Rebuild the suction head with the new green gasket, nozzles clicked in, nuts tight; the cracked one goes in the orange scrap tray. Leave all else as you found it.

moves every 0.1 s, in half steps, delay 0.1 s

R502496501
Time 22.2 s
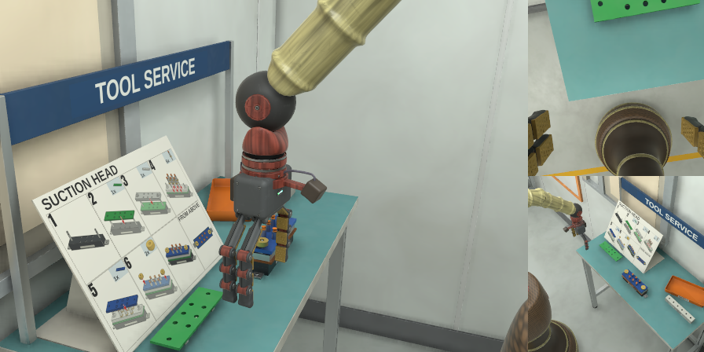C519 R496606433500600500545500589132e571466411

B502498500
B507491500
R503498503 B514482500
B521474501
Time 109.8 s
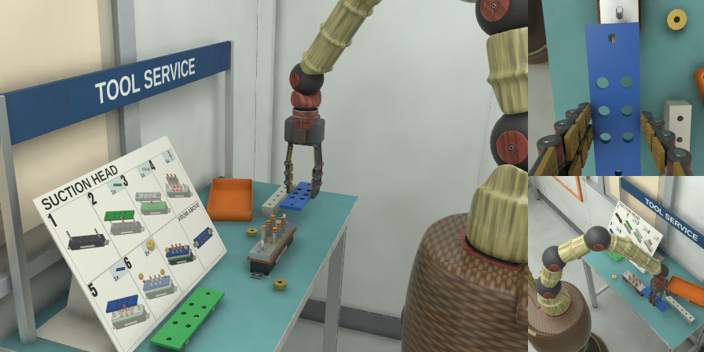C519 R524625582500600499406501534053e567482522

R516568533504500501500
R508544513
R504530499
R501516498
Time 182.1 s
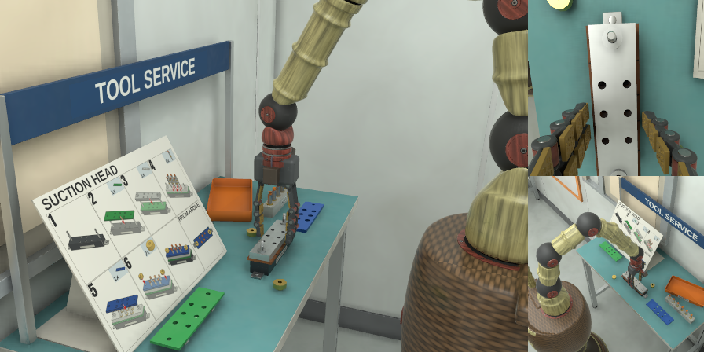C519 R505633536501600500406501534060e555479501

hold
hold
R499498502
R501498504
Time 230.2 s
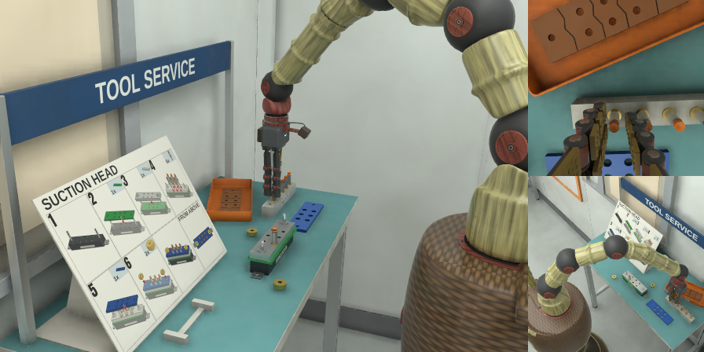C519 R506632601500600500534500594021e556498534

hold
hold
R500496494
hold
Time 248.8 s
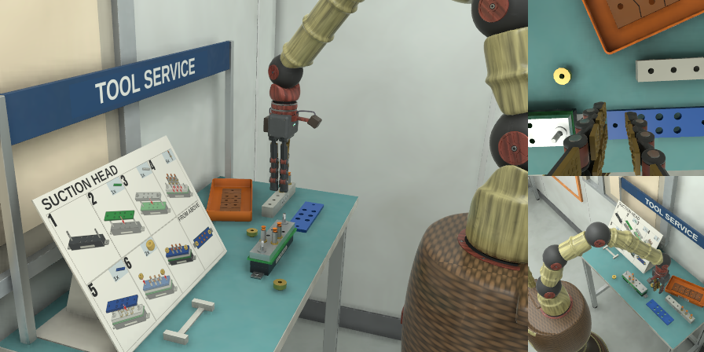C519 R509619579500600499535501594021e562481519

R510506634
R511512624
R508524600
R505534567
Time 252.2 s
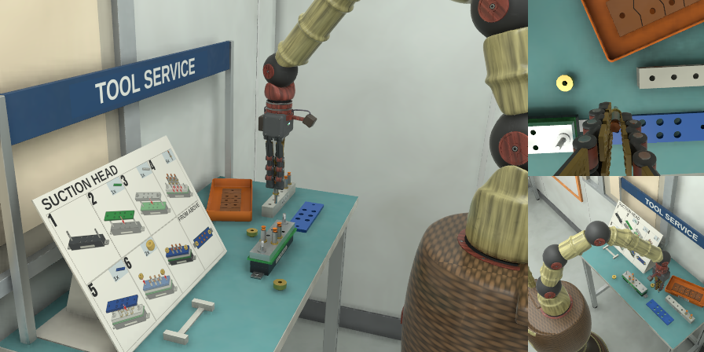C519 R506617572500600501535499594008e561480516

R481490363
R483494368
R485498383
R489508414
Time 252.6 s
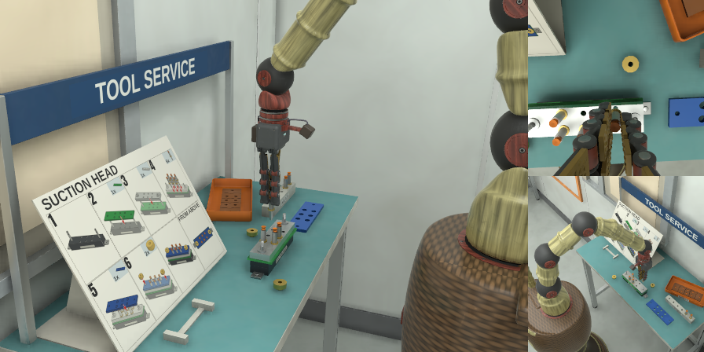C519 R502617544500600501535499594008e561473501

R494514449
R498510480
hold
R502496501
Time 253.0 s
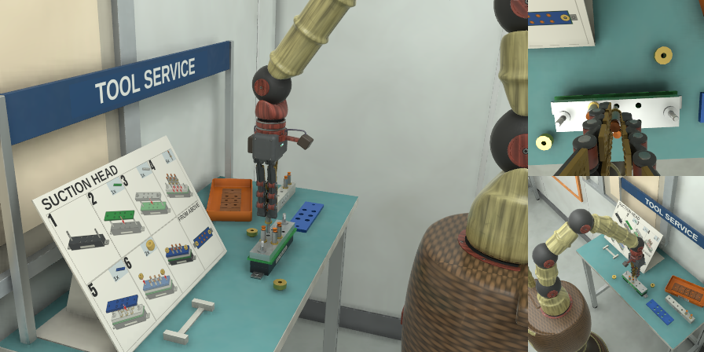C519 R500619534500600500535500594008e560473495

hold
hold
hold
R501498503
hold
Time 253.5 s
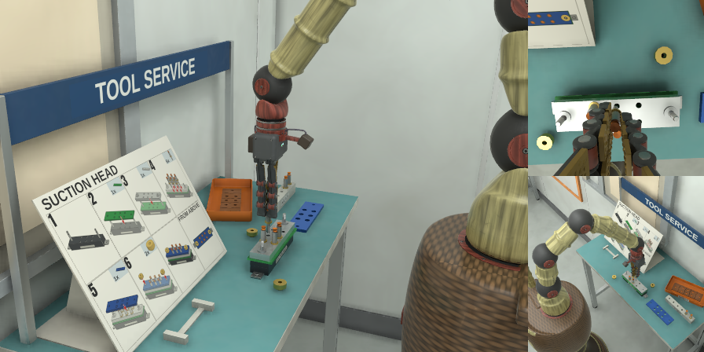C519 R501619534500600500535500594008e560472495

R503498503
hold
hold
hold
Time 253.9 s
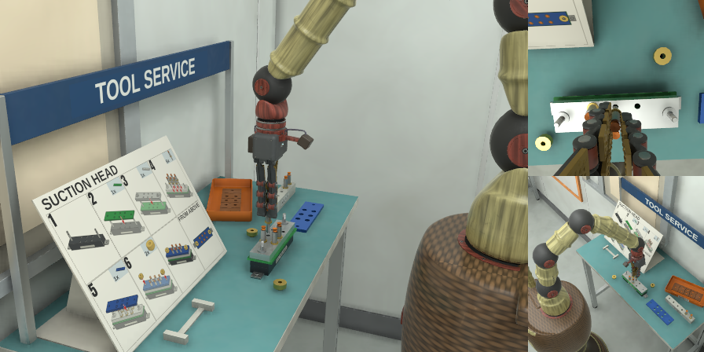C519 R501619535500600500535500594008e560473496

hold
R503500499
R503504499
R502506501
R502508501
R504508501
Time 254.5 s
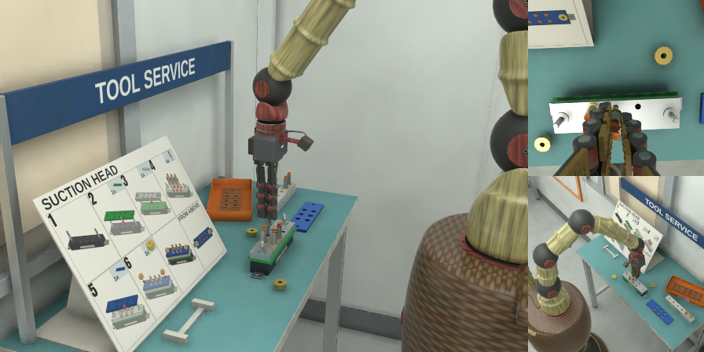C519 R501620535500600500535500594008e560473496

R504510499
R503508499
R503508499
R502508501
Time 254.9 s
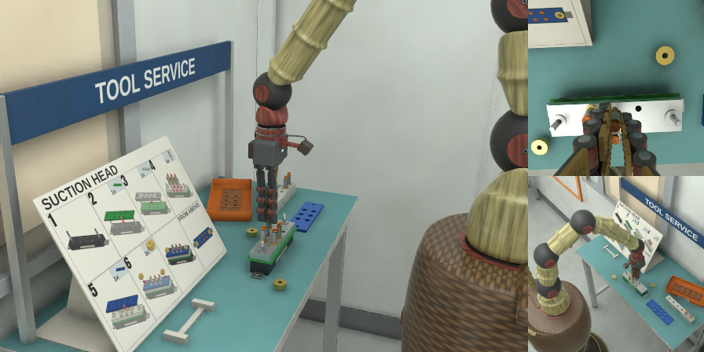C519 R501623535500600500535500594009e559474497

R502510501
R502512501
R502512501
R502510501
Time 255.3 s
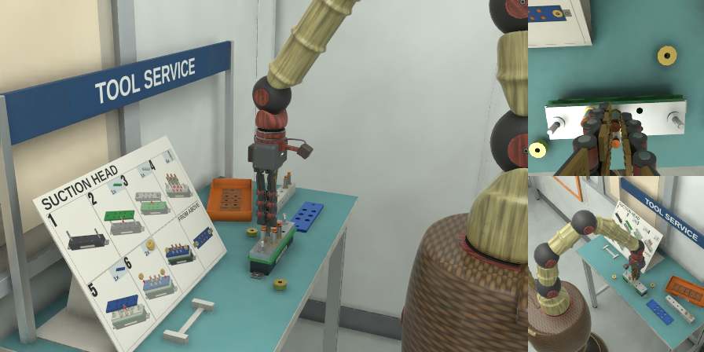C519 R501625535500600500535500594008e558476498

R504514501
R504518499
R504520499
R504522499
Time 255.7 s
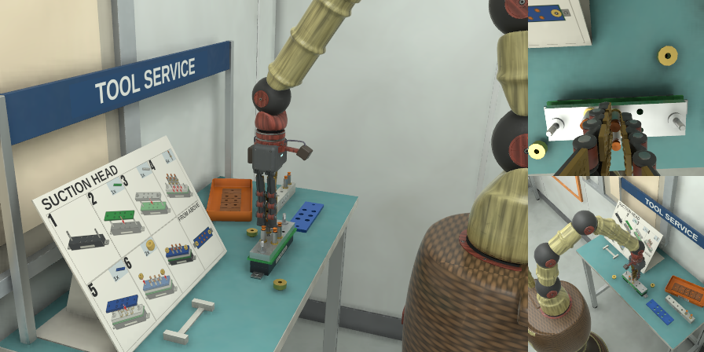C519 R501626535500600500535500594008e557476498

hold
hold
R502506501
R502502501
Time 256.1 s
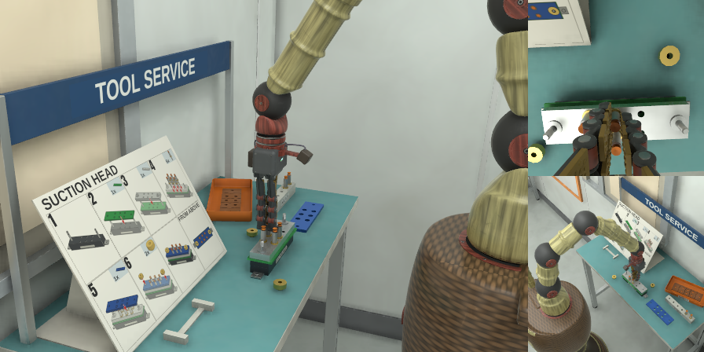C519 R501627535500600500535500594008e556477499

R504500501
hold
hold
R503496499
hold
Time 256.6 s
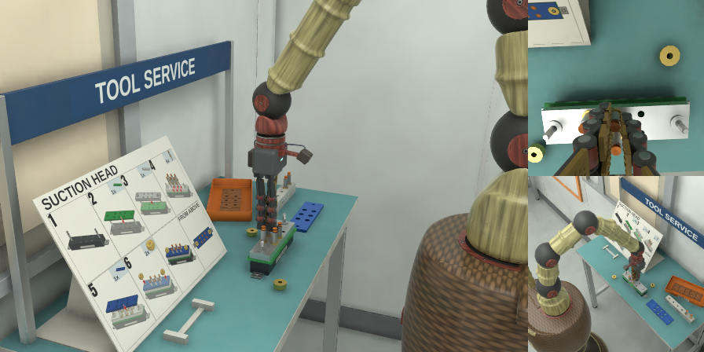C519 R501627535500600500535500594008e556477498

hold
hold
R502496501500500500512
hold
hold
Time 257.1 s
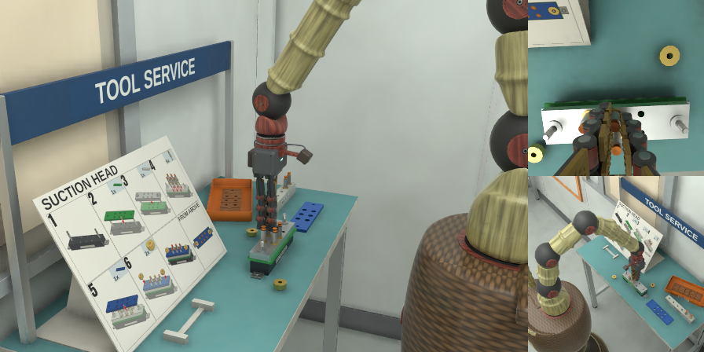C519 R501627535500600500535500594008e556477498

hold
hold
hold
R503488499
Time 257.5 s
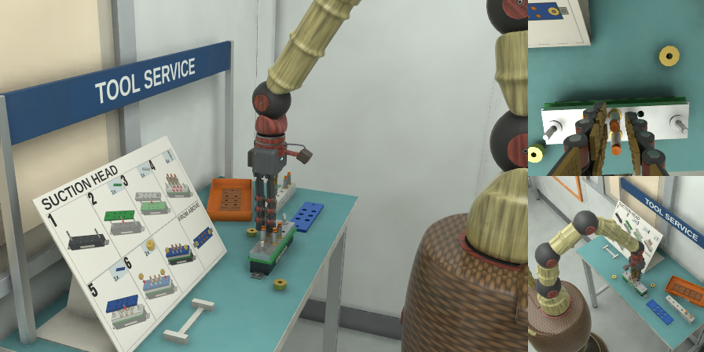C519 R501627535500600500535500594021e556477498

R504466499
R504448512
R508446539
R513462574
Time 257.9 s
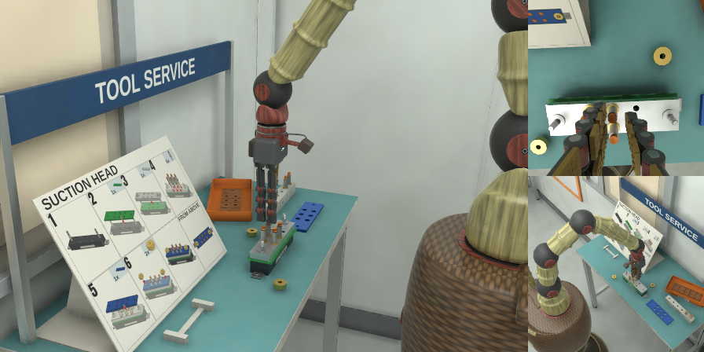C519 R501620536500600500535500594021e559474497

R518484609
R522500634
R525506644
R525504644
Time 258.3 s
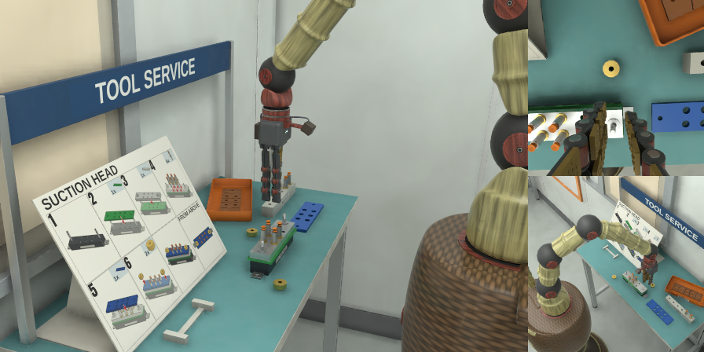C519 R504618560500600499535501594021e561476506

R526504642
R526504642
R526506642
R524506641
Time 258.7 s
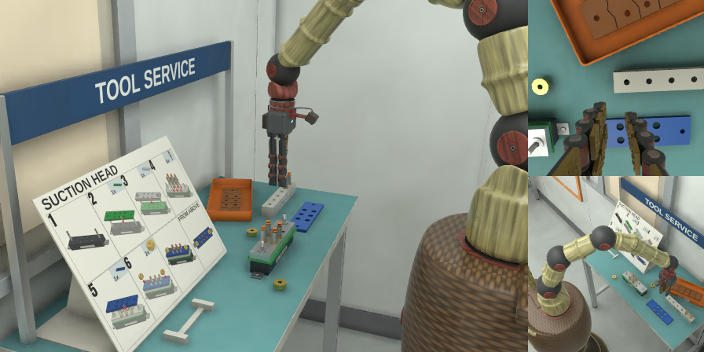C519 R509619589500600499535501594021e561484523

R524506641
R522512630
R517526605
R512536570
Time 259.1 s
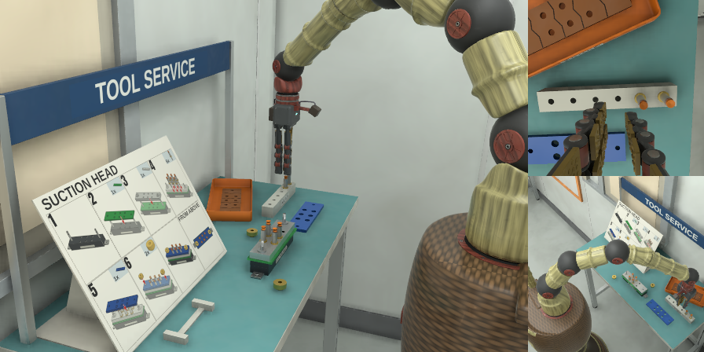C519 R514622618500600499535501594021e561497539

R506538532
R501532504504498501500
R499526496
R499516496
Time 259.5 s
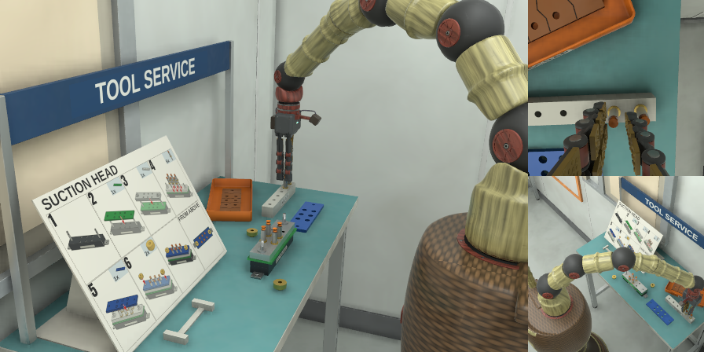C519 R515630625500600500534500594021e561506546

R501508498
hold
hold
R501496496
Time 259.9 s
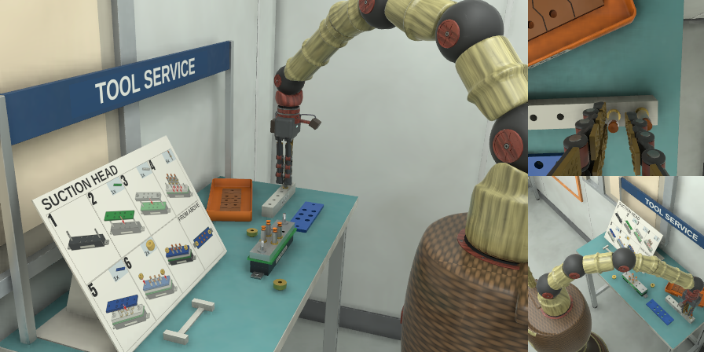C519 R515632625500600500534500594021e560507547

hold
hold
R499496496
R500496494
hold
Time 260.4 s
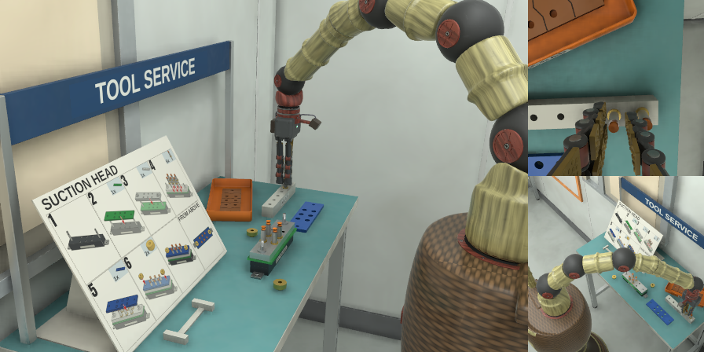C519 R515632624500600500534500594021e560507546

hold
hold
R501496498500500500479
hold
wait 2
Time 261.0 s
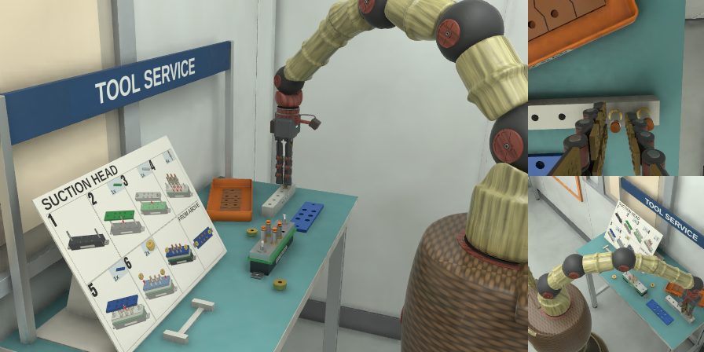C519 R514632624500600500534500594021e560507546

hold
hold
hold
hold
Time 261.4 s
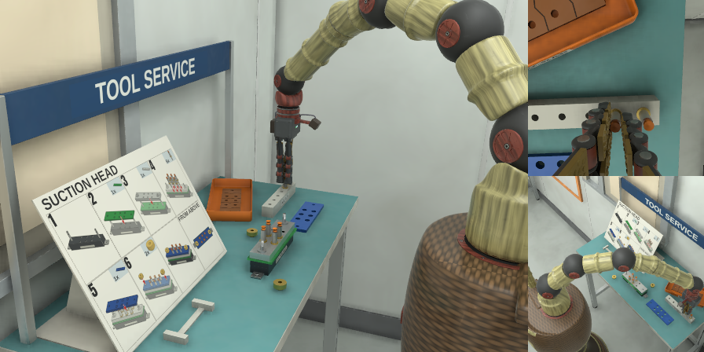C519 R514632624500600500534500594010e560507546

hold
hold
R501484496
R501456496
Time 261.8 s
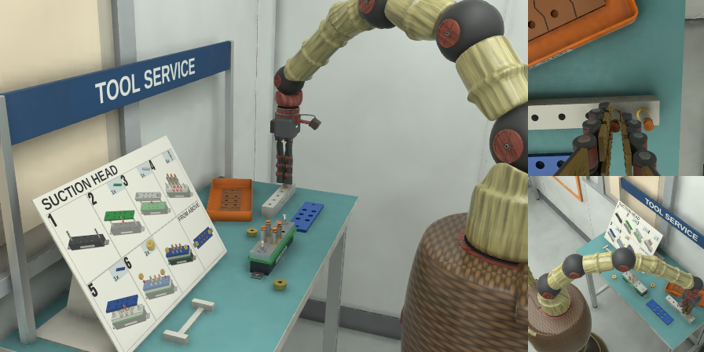C519 R515632624500600500534500594009e560507546

R500434487
R499432466
R497448434
R495464403
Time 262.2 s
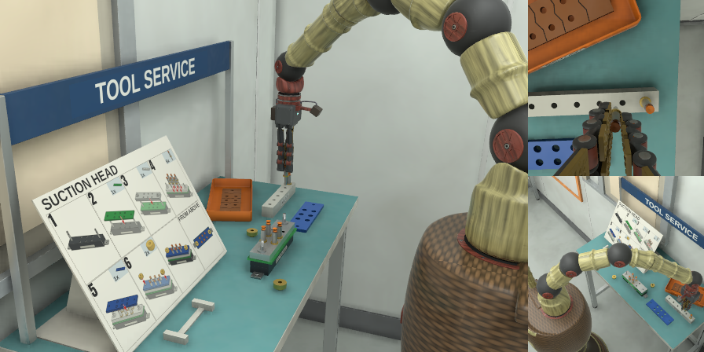C519 R514621620499600501534500594009e562500542

R492474381
R494480369
R494480369
R494482369
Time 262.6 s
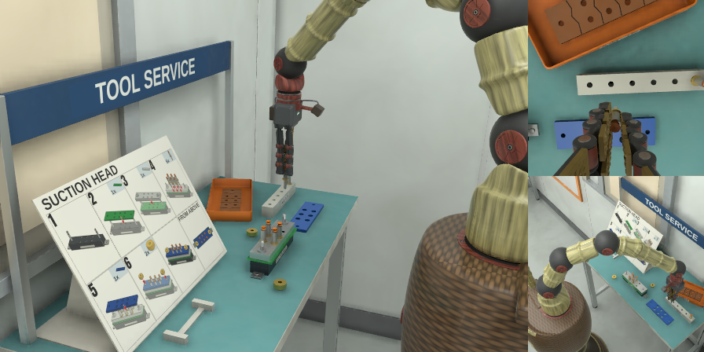C519 R513616596500600501534499594009e563486528

R493482371
R491480370
R491480370
R492482368
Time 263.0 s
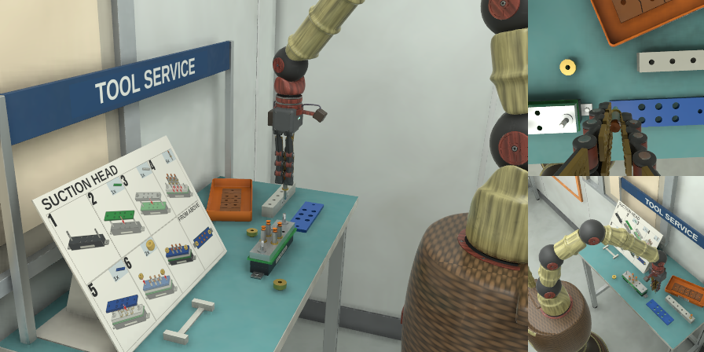C519 R511613569500600501534499594009e565476512

R494492375
R495510389
R495526414
R497536446
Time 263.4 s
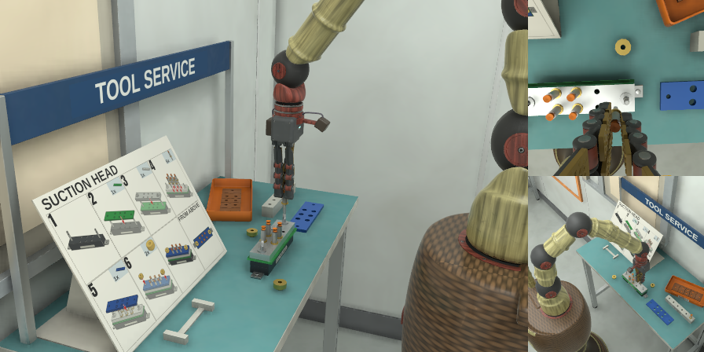C519 R510613545500600501534499594009e568470498

R498532474
R501518492
hold
hold
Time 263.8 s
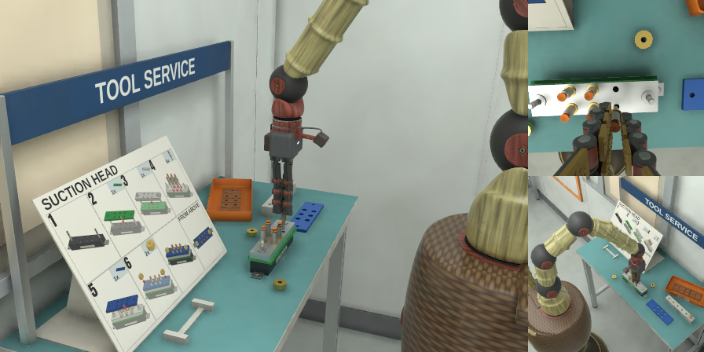C519 R509619540500600500534500594009e565471497

hold
hold
hold
R501498503
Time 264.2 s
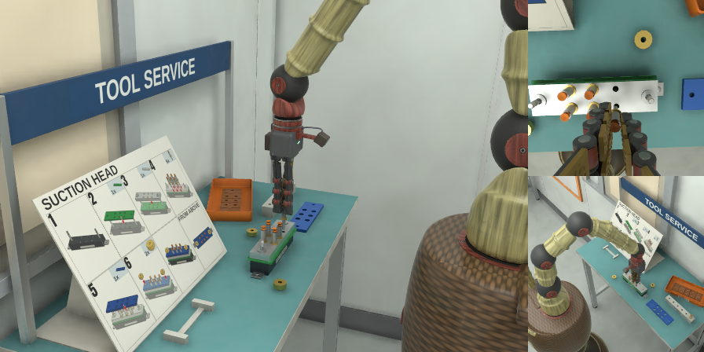C519 R510619540500600500534500594009e565471497

hold
hold
R502498501
hold
hold
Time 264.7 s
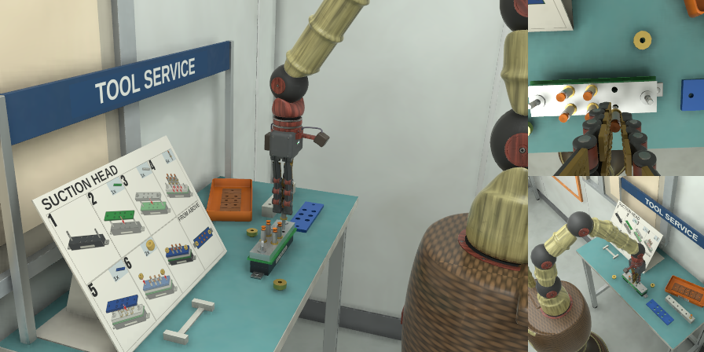C519 R509619540500600500534500594009e565471498

R503498499
R503500499
R503504499
R501506498
R501508498
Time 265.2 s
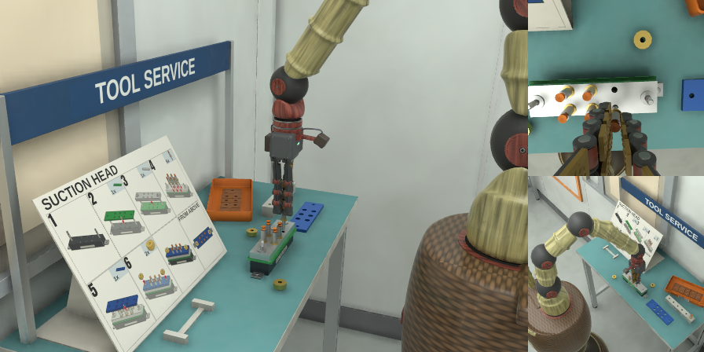C519 R510620540500600500534500594009e565472498

R502508501
R502508501
R503508499
R503508499
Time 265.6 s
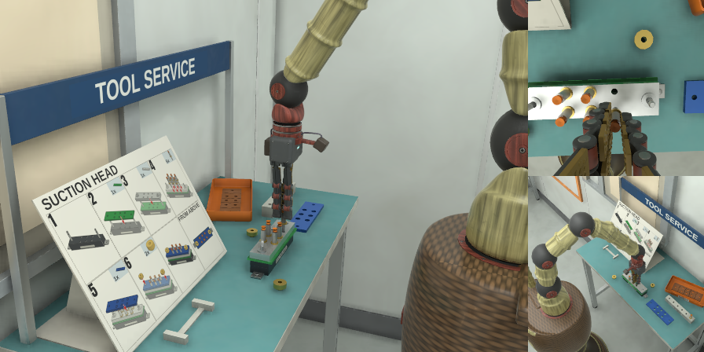C519 R509622540500600500534500594009e563473499

R503510499
R503512499
R503512499
R502510501
